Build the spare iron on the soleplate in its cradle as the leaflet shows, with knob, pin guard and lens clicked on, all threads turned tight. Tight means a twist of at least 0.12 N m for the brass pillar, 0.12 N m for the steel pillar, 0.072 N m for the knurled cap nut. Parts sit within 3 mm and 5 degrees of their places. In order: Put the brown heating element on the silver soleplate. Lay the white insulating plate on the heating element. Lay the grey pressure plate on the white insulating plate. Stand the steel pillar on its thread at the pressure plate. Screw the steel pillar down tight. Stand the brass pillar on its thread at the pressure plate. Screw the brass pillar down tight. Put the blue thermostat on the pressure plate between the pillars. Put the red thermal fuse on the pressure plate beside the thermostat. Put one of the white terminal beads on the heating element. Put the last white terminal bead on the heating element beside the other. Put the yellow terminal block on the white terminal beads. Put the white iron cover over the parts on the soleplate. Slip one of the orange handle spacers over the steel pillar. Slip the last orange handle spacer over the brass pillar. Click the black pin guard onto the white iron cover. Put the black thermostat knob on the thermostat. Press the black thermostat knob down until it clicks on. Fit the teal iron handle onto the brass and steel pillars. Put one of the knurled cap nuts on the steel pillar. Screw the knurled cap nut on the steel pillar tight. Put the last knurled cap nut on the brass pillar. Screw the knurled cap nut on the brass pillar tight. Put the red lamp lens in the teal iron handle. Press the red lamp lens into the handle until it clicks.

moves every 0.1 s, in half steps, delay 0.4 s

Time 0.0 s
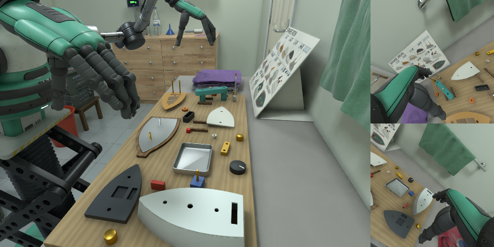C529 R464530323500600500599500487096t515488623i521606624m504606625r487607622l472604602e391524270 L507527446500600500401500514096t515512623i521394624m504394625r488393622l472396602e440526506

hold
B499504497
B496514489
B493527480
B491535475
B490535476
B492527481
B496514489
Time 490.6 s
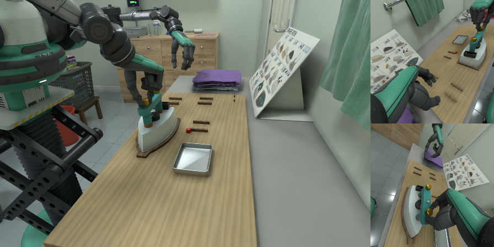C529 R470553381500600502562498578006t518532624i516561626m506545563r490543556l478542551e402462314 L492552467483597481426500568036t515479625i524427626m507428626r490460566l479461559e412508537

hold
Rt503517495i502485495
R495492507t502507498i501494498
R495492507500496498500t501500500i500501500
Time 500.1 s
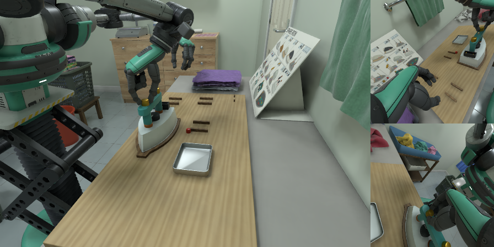C529 R470553381497600498406496467006t512532624i515561625m507545563r490542556l478542551e434486342 L492552467483597480426500568036t515479625i524427626m507428626r490460566l479461559e412508537

R500498498502540500500t508520493
R500498498502538500500
R500498500500534500500t511520493
R500498500500522500500
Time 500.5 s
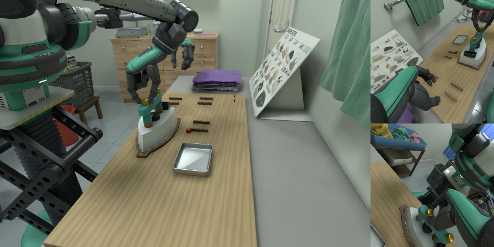C529 R470553382496600498400496494006t511532623i515561625m507545563r490543556l478542551e433486339 L492552467483597480426500568036t515479625i524427626m507428626r490460566l479461559e412508537

hold
R499498494
hold
hold
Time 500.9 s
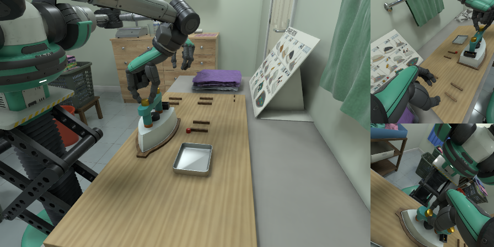C529 R470553382496600500402496520005t511533623i516561625m507545563r490543556l478542551e432487335 L492552467483597480426500568036t515479625i524427626m507428626r490460566l479461559e412508537

Rt505510497i501491497
R499496494t500501500i500500501
Rt500499500i500501500
Rt501499500i500501500
Rt501498500i500501499
Rt501498500i500502500
Rt503495500i500505500m500499504r500499504l501498502
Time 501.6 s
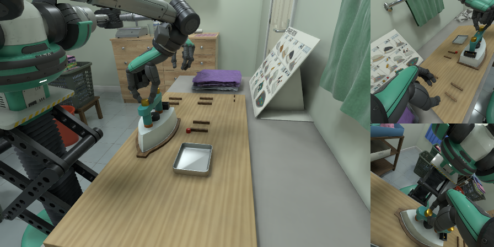C529 R470553382496600500403496522005t512532623i516561625m507545563r490543556l478542551e432487334 L492552467483597480426500568036t515479625i524427626m507428626r490460566l479461559e412508537

Ri500505500r500499503l500499503
Rm500499508r500498507l501498505
R500500500500496500500t502499500m500499507r500499504l500499503
R500500500500474500500m500500506
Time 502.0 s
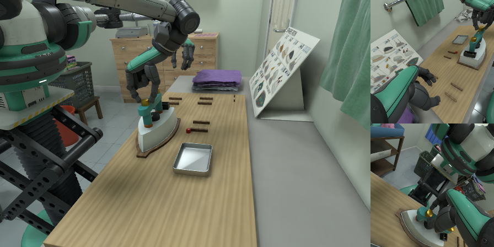C529 R470553382496600500403496522010t511529624i515564625m507545563r490543556l478542551e431487334 L492552467483597480426500568036t515479625i524427626m507428626r490460566l479461559e412508537

R500500500500448500500m500500502r500500502l500500502
R498502500498418500500m500501502r500500502
R498502500498404500500r500500502e511486551
R500500502498434502500r500500502l500500502
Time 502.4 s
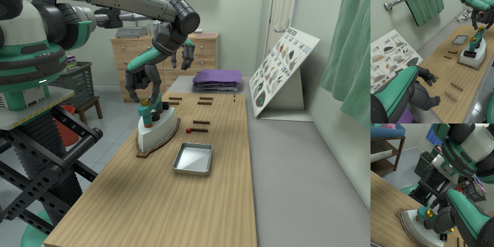C529 R470553381496600500402496519016t514525624i515569625m507543571r490541562l478540556e432487334 L492552467483597480426500568036t515479625i524427626m507428626r490460566l479461559e412508537

R500498500498474500500r500500502
R500500498500496500500
Rl501499501
Rt500501500i500499500
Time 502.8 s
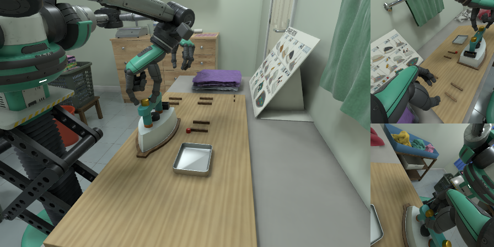C529 R470553381496600497408496461016t515525624i515569625m507544574r490541564l478540558e434486342 L492552467483597480426500568036t515479625i524427626m507428626r490460566l479461559e412508537

Rt500503500i500496500
R500498500500500498500
Rt500503500
Rt500503500i500496500
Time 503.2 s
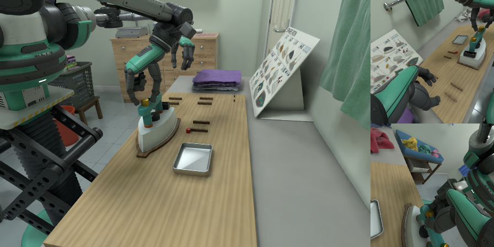C529 R470553381496600497410495457016t515525624i515569625m507544574r490541566l478539560e434485344 L492552467483597481426500568036t515479625i524427626m507428626r490460566l479461559e412507537

hold
R500500500500502500500t500502500i500496500
R498500500500508500500t500503501i500501500
R500500500500514500500
R500500500500522500500t500505499i501493498l500500499
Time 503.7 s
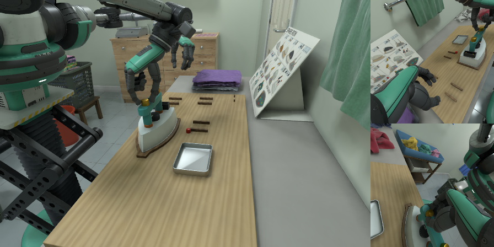C529 R470553381497600497410496457011t515528624i515565625m507544574r490540566l479539560e434485344 L492552467483597480426500568036t515479625i524427626m507428626r490460566l479461559e412507537

R500500500500528500500t501513495i502484495m500500497r500500497l500500497
R498500500502532500500t502519492i503478492l501500497
R500498500502532500500i503480493m500500497r500500497
R500498500500532500500t504520493m500500497r500500497l501501497
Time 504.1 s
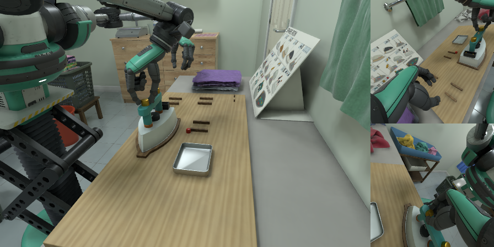C529 R470553381497600497407496464009t515531625i515564625m507544574r490540566l479539560e434485343 L492552467483597480426500568036t515479625i524427626m507428626r490460566l479461559e412507537

R500498500500532500500m500500497
R500498500500532500500m500500497r500500497
R500498500500532500500t506517495i503483494m500500497r500500497l500500498
R500498500500532500500t506519494i503481493m500500497l500500498
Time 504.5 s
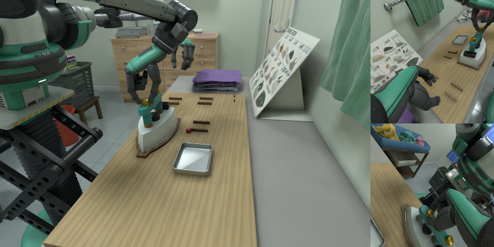C529 R470553381496600498401496486006t513532623i515562625m507544571r490540563l479539557e434486340 L492552467483597481426500568036t515479625i524427626m507428626r490460566l479461559e412507537

R500498502500530498500m500500497r500501497l500500498
R500498502502520498500t508520493m500500497l500501498
Rm500500497
hold
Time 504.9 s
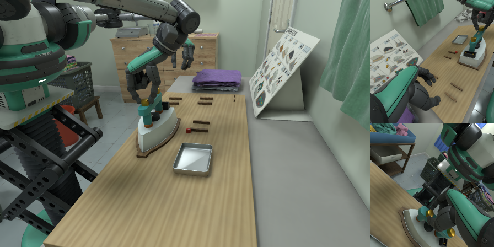C529 R470553381496600499400496507006t512532623i516561625m507544568r490540560l479540554e433487337 L492552467483597480426500568036t515479625i524427626m507428626r490460566l479461559e412507537

Rt509520493m499501499r499501499l500501499
hold
hold
hold
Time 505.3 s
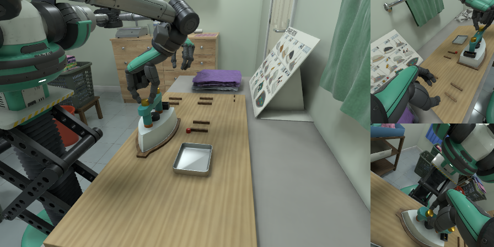C529 R470553381497600499402497522006t511532623i516561625m507544563r490541557l478541552e431487334 L492552467483597480426500568036t515479625i524427626m507428626r490460566l479461559e412507537

hold
R499498496t505514495i502486495r500501500
R499496496t502505499i501495499
Rt500499500i500501500r500499500
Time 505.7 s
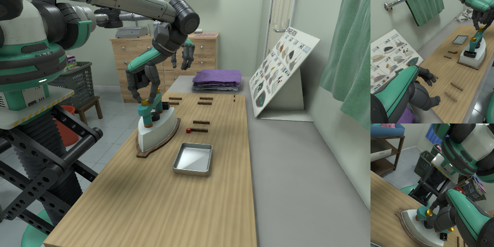C529 R470553382497600500402497522006t513532623i515561625m506545563r490542556l478542551e432487334 L492552467483597480426500568036t515479625i524427626m507428626r490460566l479461559e412507537

Rt500499500i500501500r500499500
Rt501498500i500502500
Rt501498500i500502500
Rt501496500i500503500
Rt500497500
Rt501497500i500502500m500498503r500500503l500499503
R500500500500496500500i500502500m500500506r500499504
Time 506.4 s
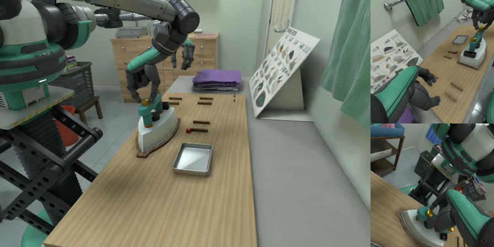C529 R470552381497600500402497522010t513529624i515564625m506545563r490541556l478542551e431487333 L492552467483597480426500568036t515479625i524427626m507428626r490460566l479461559e412507537

R500500500500474502500t501499501m500500506l501498506
R498500500498446502500m500500504r500499506l501499503
R498502500498418500500m500500502e513492548
R500502502500404500500t501500500m500500502r500500504l500500502
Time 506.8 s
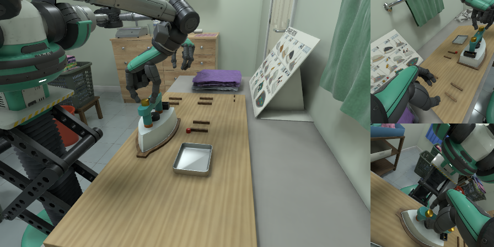C529 R470552381497600500402497521015t514526624i515567625m506544564r490541558l478541552e431487333 L492552467483597480426500568036t515479625i524427626m507428626r490460566l479461559e412507537

R498500500498434502500m500500502r500500502
R498500500m500500502r500500502
R500500498500496500500m500500502l500500502
Rm500500502
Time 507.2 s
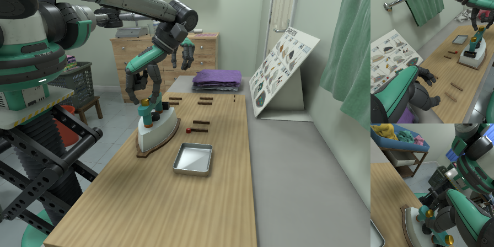C529 R470553381496600498401496485016t514525625i515568625m506544569r490540563l479540556e433487340 L492552467483597481426500568036t515479625i524427626m507428626r490460566l479461559e412507537

Rm500500502
Rt500503500i500498500m500500502l501500501
R500498500t500505500i500495500
R502498500500500498500
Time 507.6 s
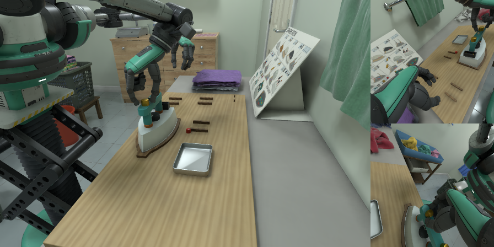C529 R470553381496600497410495457016t515525624i516569625m506544572r490540566l478540559e434486343 L492552467483597481426500568036t515479625i524427626m507428626r490460566l479461559e412507537

Rt500504500i500495500
Rt500504500i500495500
Rt500504500i500495500
R500500500500502500500t500504499i500495499r500500499
R500500500500508500500t501512496i502487495m500500498r500500497l500500498
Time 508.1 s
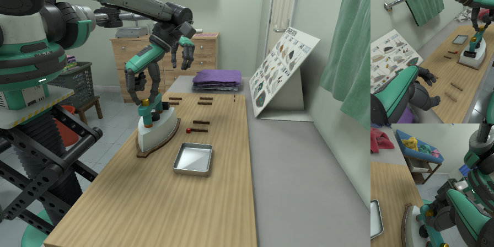C529 R470553381497600497410496457010t515529624i516564626m506544574r490540566l479539560e434485343 L492552467483597480426500568036t515479625i524427626m507428626r490460566l479461559e412507537

R500500500500516500500t502520493i504480492m500500497
R500500500500522500500t502520493i504480492r500500497l501500497
R500498500500528500500t502521493i503479492m500500497r500500497
R500498500500532498500m500500497r500500497l501501498
R500498500500532498500t504521493m500500497r500500497l500500498
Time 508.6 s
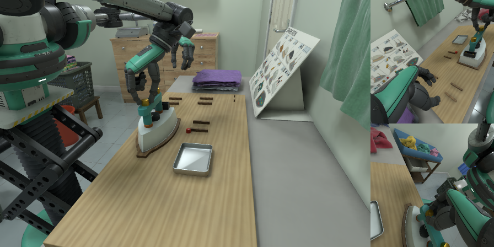C529 R470553381496600497408496460007t515531624i515562625m506544573r490540565l479540559e434486343 L492552467483597480426500568036t515479625i524427626m507428626r490460566l479461559e412507537

R498498502500532500500m500500497r500500497l500500498
R498498502502532500500
R498496502502532500500t508521492m500500497r500501497l500501498
R500496500500532500500
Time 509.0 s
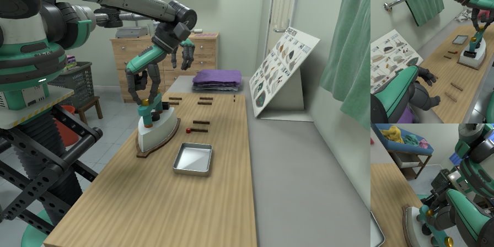C529 R470553381497600497402496481006t512532624i516561625m506544569r490540561l479540556e434487341 L492552467483597480426500568036t515479625i524427626m507428626r490460566l479461559e412507537

R500496500500532500500
R500496500500530500500t509521493m500500497r500501498l500501498
R500496502500520500500
hold
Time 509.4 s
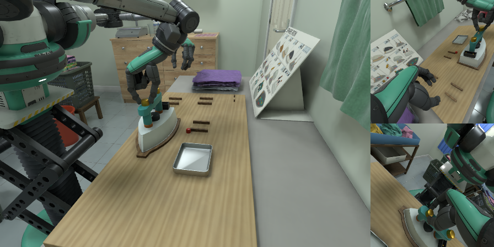C529 R470553381497600498400497504005t511532624i515561625m506544566r490540558l479540553e433487337 L492552467483597480426500568036t515479625i524427626m507428626r490460566l479461559e412507537

Rt510521493m500501499r499502499
hold
hold
R500496500t505511497i501490497
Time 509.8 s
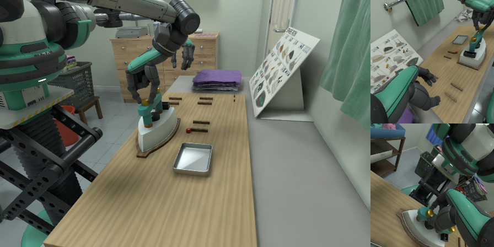C529 R470553381496600499402497521006t511532624i516561625m507544563r490541556l478542551e432487334 L492552467483597481426500568036t515479625i524427626m507428626r490460566l479461559e412507537

Rt499500500i500499500m500499500r501499500
Rt500499500i500501500
Rt500498500i500501500
Rt501498500i500502500
R500498500t500498500i500502500
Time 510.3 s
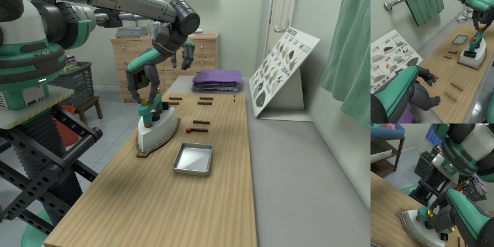C529 R470553381496600499402497521007t511532624i516562625m507545562r490543556l478542551e432487334 L492552467483597480426500568036t515479625i524427626m507428626r490460566l479461559e412507537

Rt502495500i500505499m500500502r500498502l500499503
Rt503496500m500498507r500499506
Ri500503500m500498508r499499505l501498506
Rt502498500i500502500m500499507
R500496500m500501506r499501504l500500503
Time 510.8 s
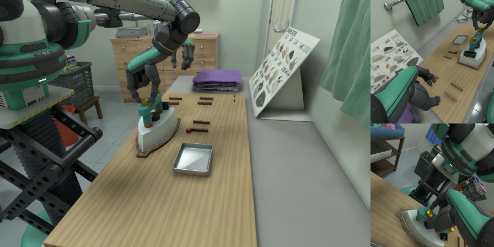C529 R470552382496600499402497522011t511529624i515565626m507544562r491542556l478542551e432487334 L492552467483597480426500568036t515479625i524427626m507428626r490460566l479461559e412507537

R500490500l500500502e496490501
R498478500500498500500m500501502r500501503l500500502e497484503
R498466502500494500500m500501501r500500502e498482509
R504460518500482500500
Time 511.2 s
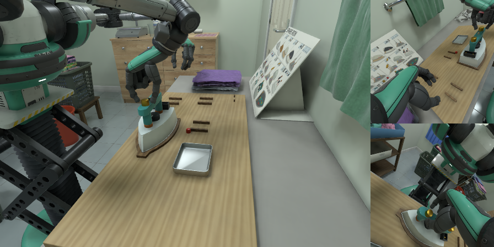C529 R470552382496600499402497522016t514525624i515569625m507542570r490540561l479540556e432487334 L492552467483597480426500568036t515479625i524427626m507428626r490460566l479461559e412507537

R506464536500468500500r500499501
R510480555500454502500
R515494566500448502500
R516502572500446500500
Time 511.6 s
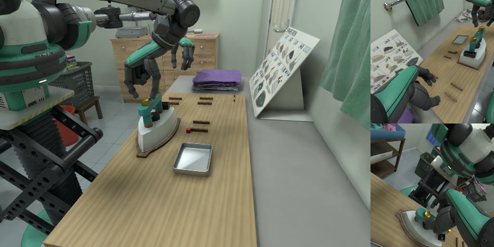C529 R470548382497600499402497520018t514524624i515570625m507543574r490541565l478540559e431484335 L492552467483597480426500568036t515479625i524427626m507428626r490460566l479461559e412508537

R513508569500450500500e507500603
R509524549500458500500e500502582
R504540528500470498500e504518544
R502546510500484500500e507532511
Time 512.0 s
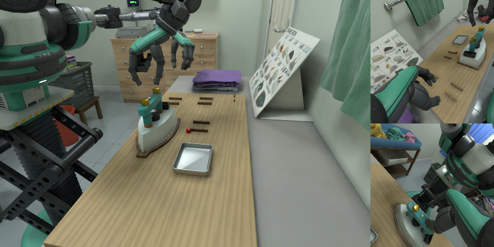C529 R472543392496600498401496489018t515524624i515570625m507544574r490540566l478540559e435485349 L492552467483597481426500568036t515479625i524427626m507428626r490460566l479461559e412508537

R502532500e507530494
R500518498e505518493
hold
hold
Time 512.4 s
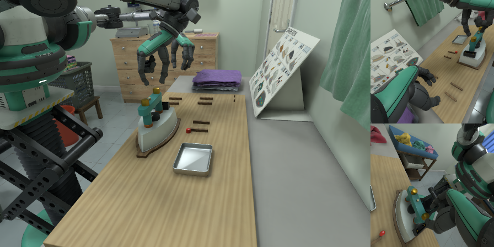C529 R474548403496600497409495459018t515524624i515570625m507544574r490540566l478540559e436488366 L492552467483597480426500568036t515479625i524427626m507428626r490460566l479461559e412508537

R500498500
Rt501502500i500499500
R502498500t501504500i500497500
R502498502500500498500
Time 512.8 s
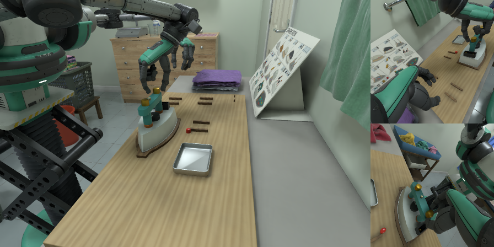C529 R475553403496600497410495457018t515524624i515570625m507544574r490540566l478540559e437492365 L492552467483597481426500568036t515479625i524427626m507428626r490460566l479461559e412508537

Rt500504500i500497500
R500498500t500503500i500497500
Rt500503500i500497500
R500498500502502500500t500503500i500497500
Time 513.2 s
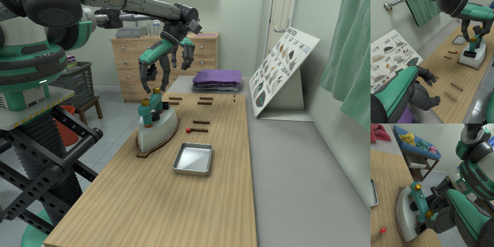C529 R475553403496600497410495457016t515525624i516569625m507544574r490540566l478540559e437492365 L492552467483597480426500568036t515479625i524427626m507428626r490460566l479461559e412508537

R500500500500508500500t500503500i500497500
R500500498500514500500t500499500i500499500
R500500498500522500500t500506498i500494498m500500499e505516485
R500500498500530500500t501514496i502487496m500500497r500500497l501500498
